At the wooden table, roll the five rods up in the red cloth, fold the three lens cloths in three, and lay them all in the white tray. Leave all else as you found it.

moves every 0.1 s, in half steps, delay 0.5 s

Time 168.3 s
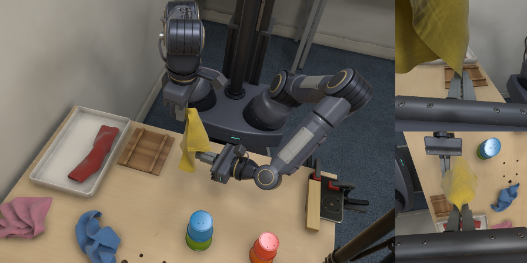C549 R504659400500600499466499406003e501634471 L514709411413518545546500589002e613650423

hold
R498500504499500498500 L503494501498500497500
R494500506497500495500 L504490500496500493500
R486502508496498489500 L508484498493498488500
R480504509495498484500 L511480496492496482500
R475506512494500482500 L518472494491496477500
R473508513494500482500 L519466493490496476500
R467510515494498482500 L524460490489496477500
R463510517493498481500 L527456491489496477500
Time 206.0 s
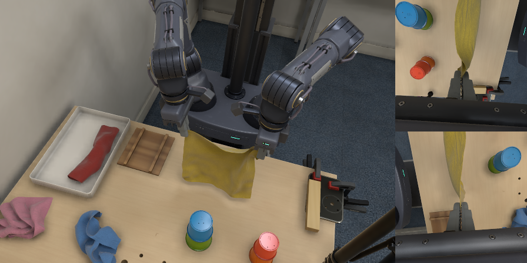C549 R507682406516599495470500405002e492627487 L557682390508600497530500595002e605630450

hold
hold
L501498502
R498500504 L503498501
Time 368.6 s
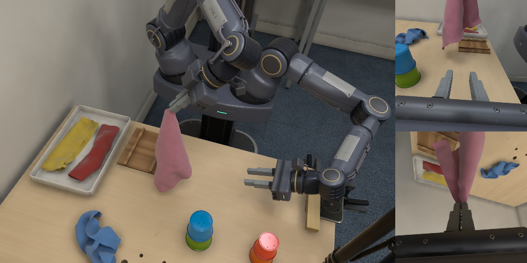C549 R498658406438579501511509401001e510606481 L553714394411534528530500595030e650690441

R502498503486530496500
R500498504487530494500
R499496503487530494500
R499498503488532495500
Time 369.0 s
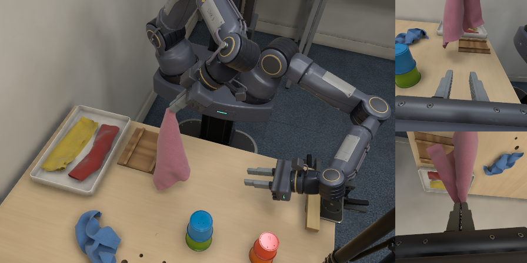C549 R498658406442581505492501400001e511608478 L553714394411534528530500595030e650690441

R501498502486532496500
R499498503485530495500
R500498504485530495500
R500498504487530494500 L498498504
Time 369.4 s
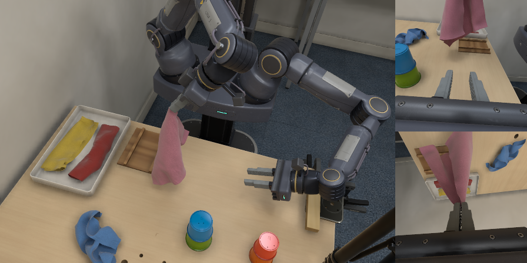C549 R499658406446584510471492405001e511609477 L553714394411534528530500595030e650689441

R501498502488530495500
R499498503488530495500
R499498503485532495500e503502498
R500496504485530495500
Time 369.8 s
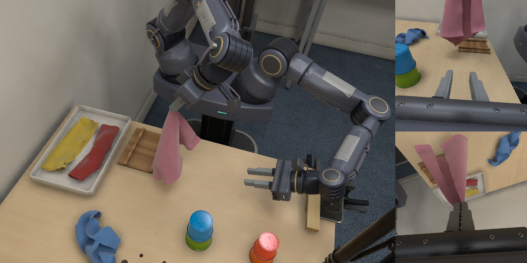C549 R499658406452587513450485415001e510609475 L553714394411534528530500595030e650689441

R502496503487530494500
R499498503487530494500
R499498503488530495500
R500498504486532496500
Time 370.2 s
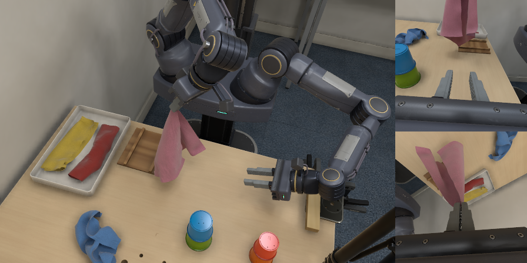C549 R499657406458589515432480430001e510610475 L553714394411534528530500595030e650690441

R502498503485532495500
R499498503487530494500
R499498503487530494500
R499498503488530495500
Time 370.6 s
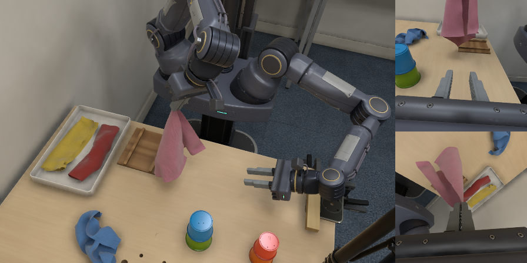C549 R500657406465592515418477448001e509609475 L553714394411534528530500595030e650690441

R502496503486530496500
R501496502485530495500
R499498503485530495500
R498498504487530494500
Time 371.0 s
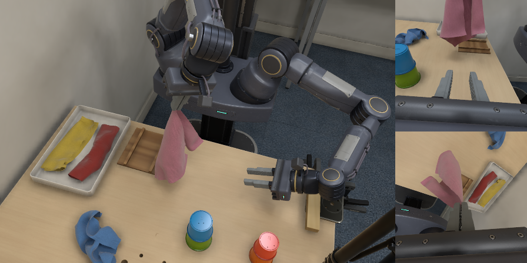C549 R500657406471595513407476471001e508608476 L553714394411534528530500595030e650690441

R500498504488528495500
R500498504488526495500
R499498503491522496500
R499498503494516497500
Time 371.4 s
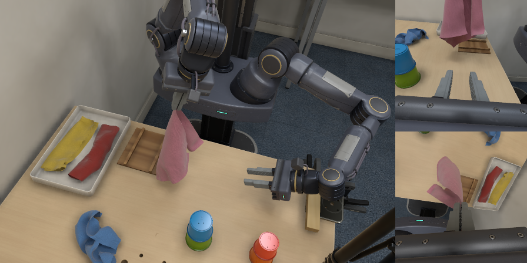C549 R500657406477597510403478494001e507606479 L553714394411534528530500595030e650690441

R499500503495512499500
R499498503495508499500
R499498503497504499500
hold
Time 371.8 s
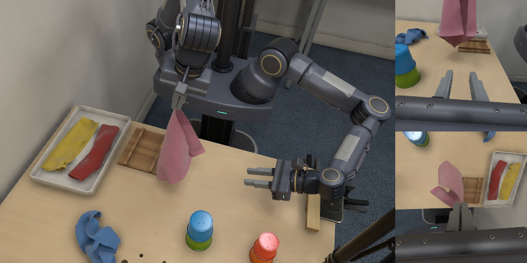C549 R500657406482598506403481515001e507605482 L553714394411534528530500595030e650690441

hold
hold
hold
hold
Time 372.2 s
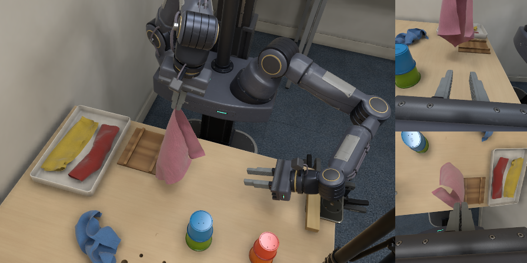C549 R501657406483598504404483521001e507604483 L553714394411534528530500595030e650690441

hold
hold
hold
hold
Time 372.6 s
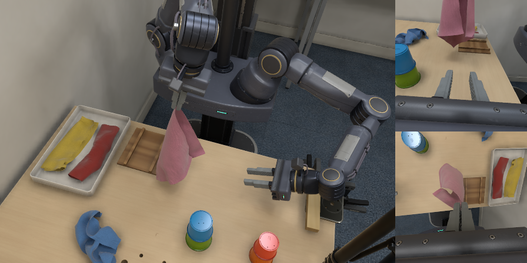C549 R501657406483598504404482521001e507604483 L553714394411534528530500595030e650690441

hold
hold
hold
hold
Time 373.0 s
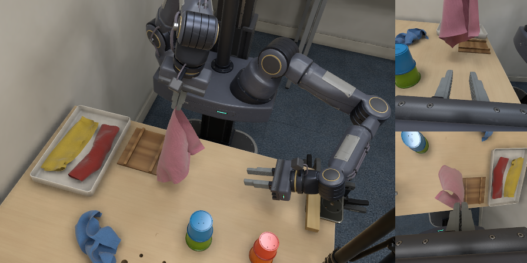C549 R501657406483598504404482521001e507604483 L553714394411534528530500595030e650690441

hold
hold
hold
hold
